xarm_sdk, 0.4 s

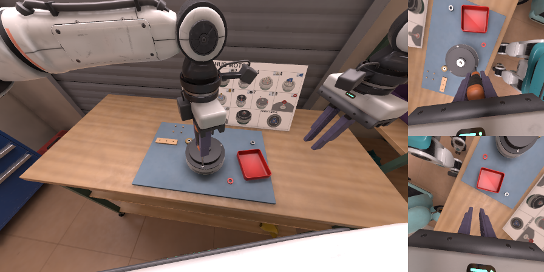R 342 -353 210, 0 1 -100, 100 7 0, 20. L 371 -38 207, 1 0 -100, -98 -20 -1, 29. Base. Head -8 49. Camera 147 -11 510, 65 -9 -75, -14 -99 0
right.set_servo_cartesian([341.9, -353.2, 209.7, -180.0, -0.3, 94.3])
right.set_gripper_position(133)
left.set_servo_cartesian([371.0, -37.6, 206.7, -179.6, -0.1, -78.6])
left.set_gripper_position(189)
base.move(0.0, 0.0, 0.0)
head.move(-8.2, 49.0)

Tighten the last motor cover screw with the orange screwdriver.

right.set_servo_cartesian([341.7, -353.2, 209.9, -180.0, -0.3, 94.3])
left.set_servo_cartesian([370.0, -38.8, 206.6, -180.0, -0.4, -24.5])
left.set_gripper_position(0)
base.move(-0.1, 0.0, 0.0)
